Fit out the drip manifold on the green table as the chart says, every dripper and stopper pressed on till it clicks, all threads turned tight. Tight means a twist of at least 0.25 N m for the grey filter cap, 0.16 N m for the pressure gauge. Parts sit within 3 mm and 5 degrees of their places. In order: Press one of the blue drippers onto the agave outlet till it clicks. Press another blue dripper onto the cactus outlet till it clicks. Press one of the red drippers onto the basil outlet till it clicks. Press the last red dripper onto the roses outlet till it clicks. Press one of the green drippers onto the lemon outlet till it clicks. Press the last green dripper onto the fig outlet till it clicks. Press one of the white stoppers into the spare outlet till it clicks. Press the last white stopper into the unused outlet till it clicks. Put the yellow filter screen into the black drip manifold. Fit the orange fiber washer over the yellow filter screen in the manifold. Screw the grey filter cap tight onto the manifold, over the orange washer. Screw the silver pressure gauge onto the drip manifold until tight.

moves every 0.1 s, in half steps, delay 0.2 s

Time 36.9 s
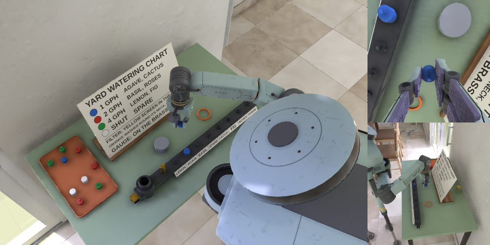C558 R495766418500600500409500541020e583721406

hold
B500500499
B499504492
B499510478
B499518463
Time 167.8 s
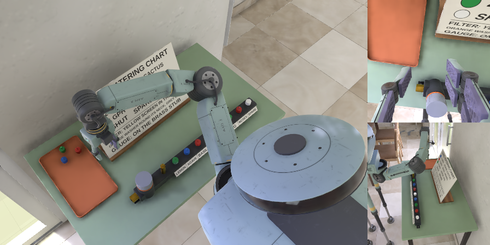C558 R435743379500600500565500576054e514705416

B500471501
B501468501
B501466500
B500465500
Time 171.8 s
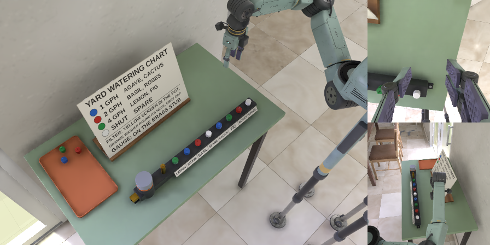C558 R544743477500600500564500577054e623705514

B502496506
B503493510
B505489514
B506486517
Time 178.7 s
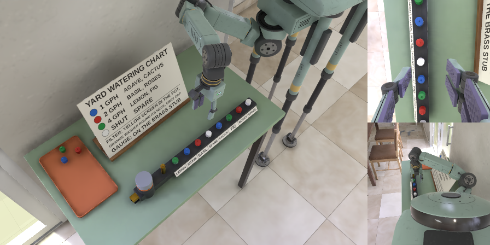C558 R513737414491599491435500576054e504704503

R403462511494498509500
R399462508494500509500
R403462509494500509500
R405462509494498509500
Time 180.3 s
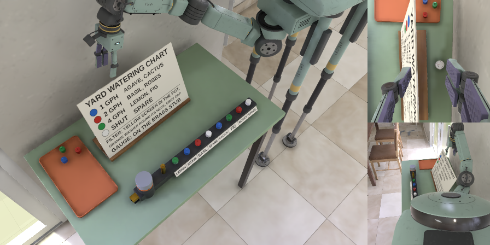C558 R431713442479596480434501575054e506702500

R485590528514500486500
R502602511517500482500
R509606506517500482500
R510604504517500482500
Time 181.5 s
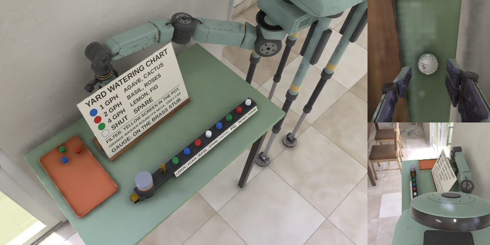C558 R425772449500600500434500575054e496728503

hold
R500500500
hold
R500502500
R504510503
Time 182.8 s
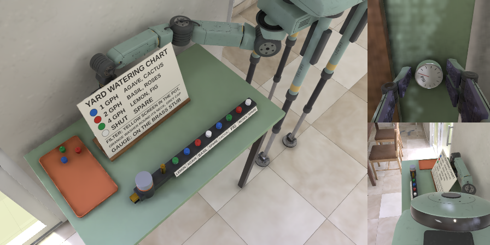C558 R426784449500600500434500575054e494736507

hold
R500500500500500500460
R500500500500500500460
R500500500500500500460
R500500500500500500460
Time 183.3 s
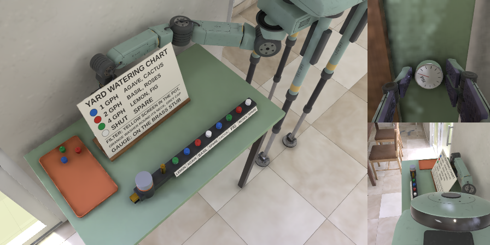C558 R426784449500600500434500575049e494736508

R500500500500500500461
hold
hold
hold
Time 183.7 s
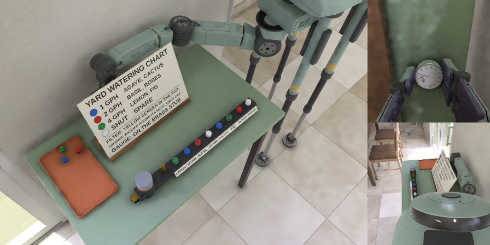C558 R426784449500600500434500575039e494736508

R500498500
R500482500
R500460500
R502434502
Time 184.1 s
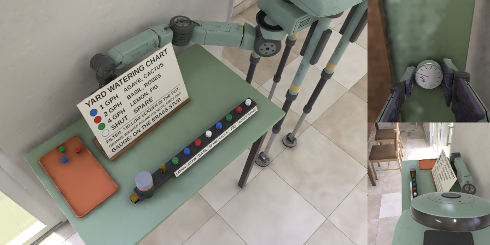C558 R426783449500600500434500575038e494736508

R501416504
R504404511
R508400515
R506398515498500502500
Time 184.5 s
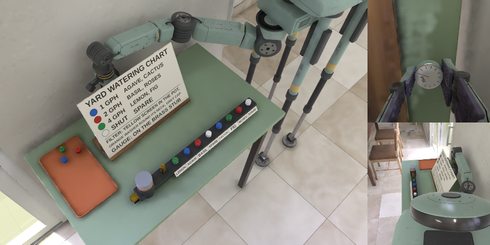C558 R426768450500600500434500575038e495729505

R504398513495500507500
R503398509490500515500
R501396506485500518500
R500398502481500519500
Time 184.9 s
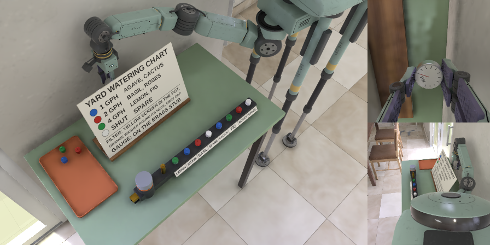C558 R428745453496600497434500575038e498718504

R500396500481500519500
R509400493485500518500
R521408481487500516500
R543438460493500509500
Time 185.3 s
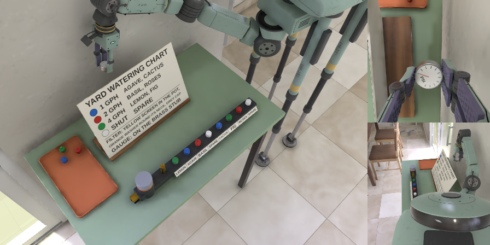C558 R428722454481597483434500575038e502708510

R562468441
R572490428
R574502429e499502496
R572514426498500500500e495508493
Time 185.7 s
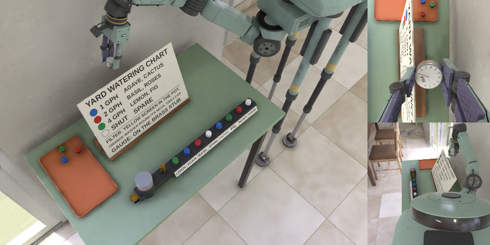C558 R439710444475595479434499575038e506701512

R566526428e492510487
R560542429503500494500
R553554434508496489500
R544562438510482487500
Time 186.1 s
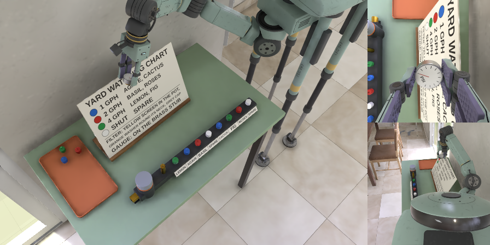C558 R454714428475595479434500575038e505702510

R533562447512464490500
R525554457511442492500
R521542467509426493500
R519534473509418495500
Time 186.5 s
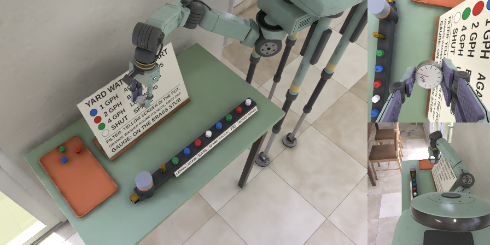C558 R463728415487598484420499561038e503707501

R516532474509418497500
R514532476508418499500
R514530476508418501500
R514530476508418503500
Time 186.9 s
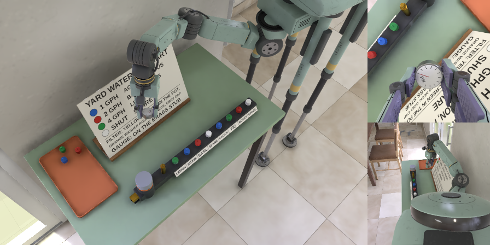C558 R467736409500599487400500503038e501713492

R514528474506418503500
R513526472506418503500
R513526470505418505500
R513524468505416507500
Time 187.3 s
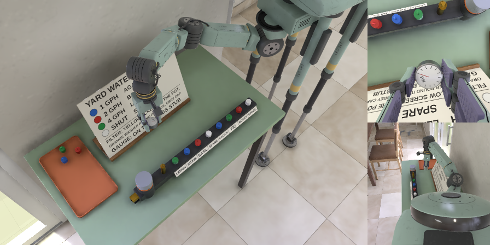C558 R470742403505600493418500443038e502716484

R514522466503416507500
R512518465501418504500
R510516463501418504500
R510512461499418504500
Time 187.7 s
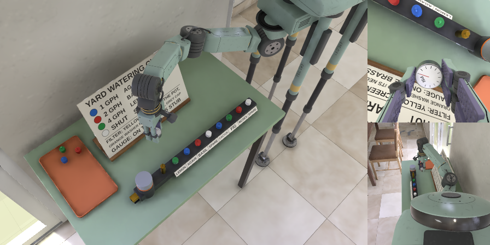C558 R473748396503600499468500405038e504719475

R511510459499418504500
R511508457499416504500
R510506453500418502500
R511506445498432500500
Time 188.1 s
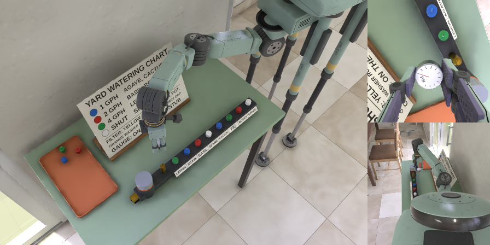C558 R476750387501600500531500405038e508719466

R513510441498446500500
R509518459500468502500
R503522480
R499516494
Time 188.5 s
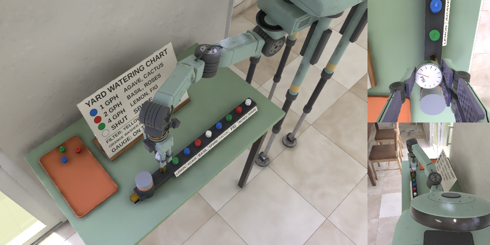C558 R478753375501600500570499429038e517720452

R500508498
hold
hold
R500498500
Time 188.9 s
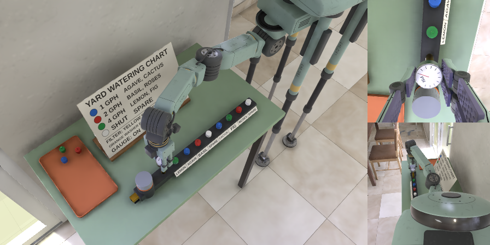C558 R479756374500600500572500430038e518721450

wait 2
R502502500
R504506501
R502510500
R500512500
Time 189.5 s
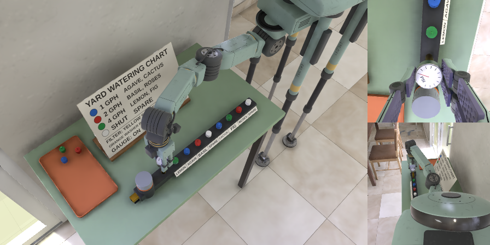C558 R479756374500600500572500430038e518721450

R500514498
R502512498500506500500
R500508500500544500500
R502502500500584500500
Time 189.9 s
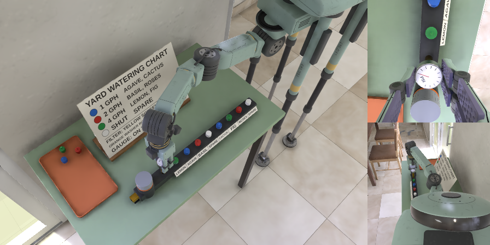C558 R479758374500600500572500430038e517723452

R502502500500602500500
R502502500500608500500
R502502500500608500500
R500502500500606500500
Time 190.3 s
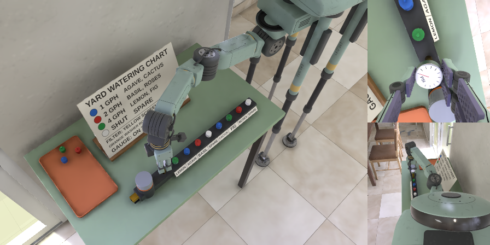C558 R479759374500600500527500404038e516723452

R500502500500608500500
R502502500500604500500
R500502500500606500500
R500502500500606500500
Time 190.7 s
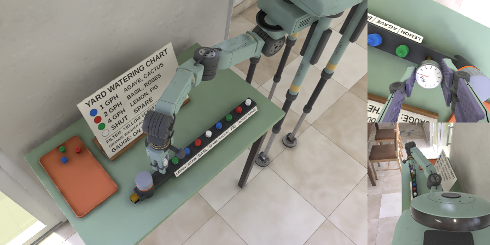C558 R479759374500600500448500415038e516723452

R500502498500608500500
R500502498500606500500
R500502500500606500500e498508502
R500502500500606500500
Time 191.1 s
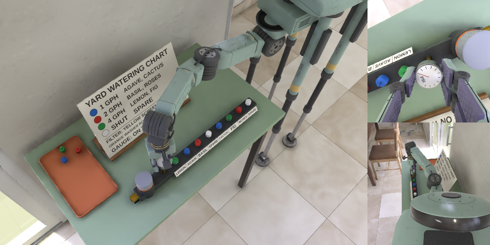C558 R479759374500600500402500480038e516723452

R500502500500606500500
R500502500500606500500
R500502500500608500500
R500502500500606500500
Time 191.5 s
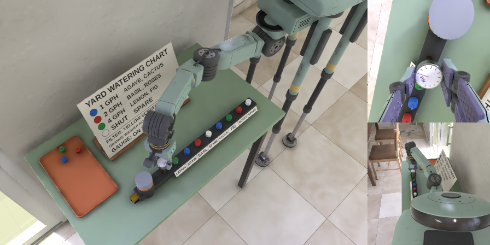C558 R479759374500600500418500557038e516724452

R500502500500606500500
R500502500500608500500
R500502500500608500500
R500502500500608500500
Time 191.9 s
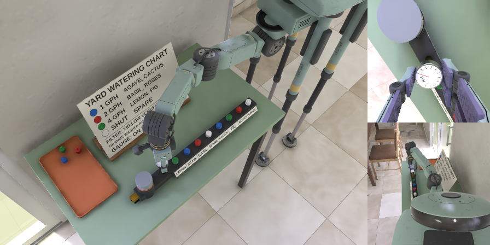C558 R479759374500600500485500599038e516723452

R500502500500606500500
R500502500500606500500
R500502500500608500500
R500502500500606500500
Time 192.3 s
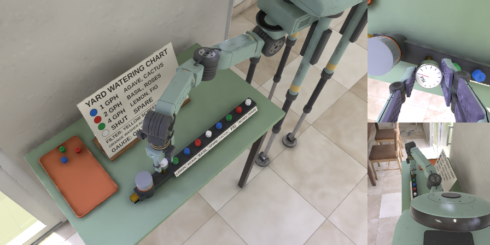C558 R479759374500600500561500579038e516723452

R500502500500608500500
R500502500500600500500
R500502500500560500500
R502502500500524500500
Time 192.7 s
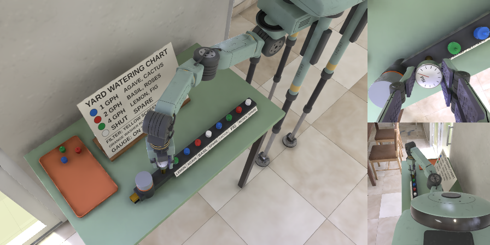C558 R479759374500600500600500509038e516723452

hold
hold
R500502500500498500512
hold
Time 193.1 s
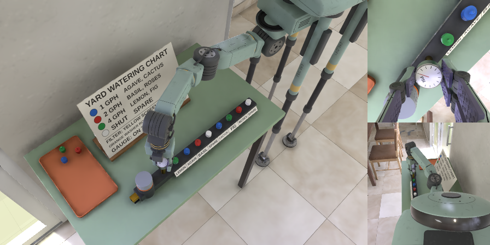C558 R479759374500600500598500481038e516723452

hold
hold
R500500500500492500500
R500500500500456500500
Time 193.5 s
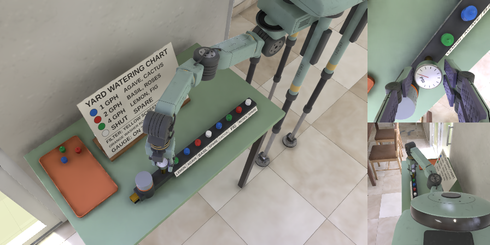C558 R479760374500600500598500482050e516723452

R500500500500418500500
R500500500500402500500
R500500500500398500500
R500500500500400500500
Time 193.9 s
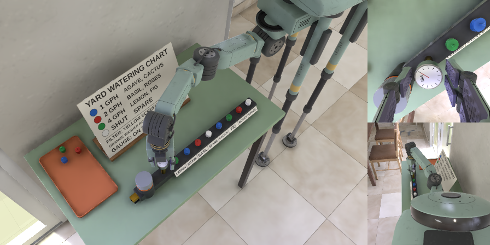C558 R479760374500600500599500514051e516723452

R500500500500396500500
R500500500500398500500
R500500500500400500500
R500500500500398500500
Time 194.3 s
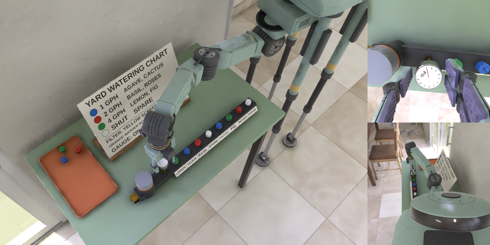C558 R479760374500600500560500580051e516723452

R500500500500398500500
R500498500500396500500
R500498500500396500500
R500500500500400500500
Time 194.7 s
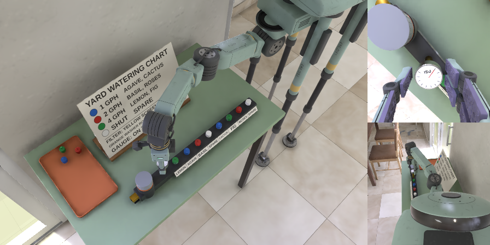C558 R479760374500600500487500599051e516723452

R500500500500398500500
R500500500500396500500
R500500500498398500500
R500500500498400500500
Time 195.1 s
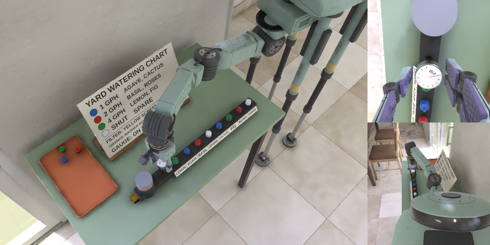C558 R479759374500600500421500561051e516723452

R500500500500398500500
R500500500500400500500
R500500500500398500500
R500500500500398500500
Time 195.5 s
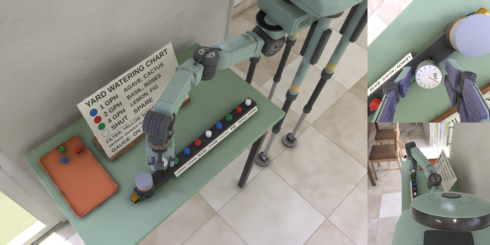C558 R479759374500600500401500488051e516723452

R500500500500396500500
R500500500500400502500
R500500500500398502500
R500500500500398500500
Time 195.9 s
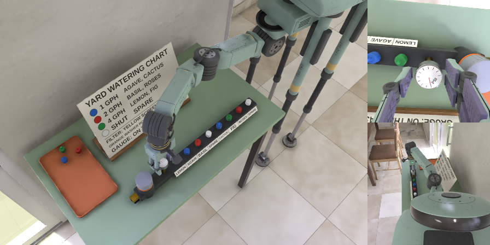C558 R479759374500600500438500422051e516723452

R500500500500398500500
R500500500500398500500
R500500500500400500500
R500500500500398500500
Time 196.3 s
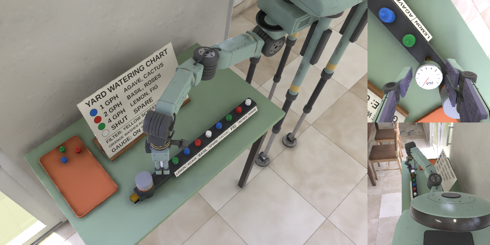C558 R479759374500600500512500401051e516723453

R500500500500404500500
R500500500500442500500
R500500500
hold
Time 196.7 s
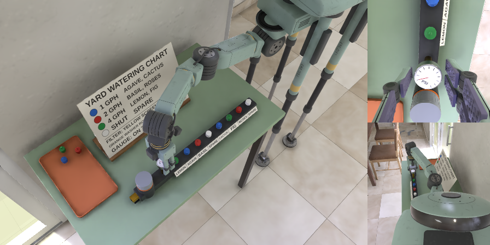C558 R479759374500600500576500435051e516723453

hold
R500500500500500500460
R500500500500500500460
R500500500500500500460
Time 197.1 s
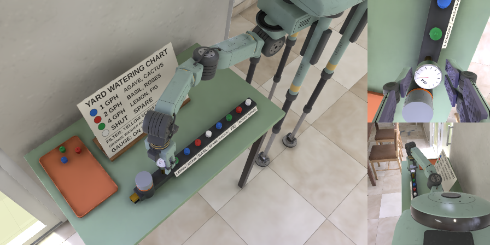C558 R479759374500600500582500442050e516723453

R500500500500500500460
R500500500500500500490
R500500500500500500490
R500500500500500500490
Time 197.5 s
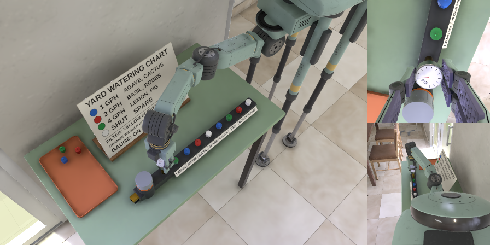C558 R479759374500600500582500443039e516723453

hold
R500500500500526500500
R500500500500570500500
R500500500500598500500
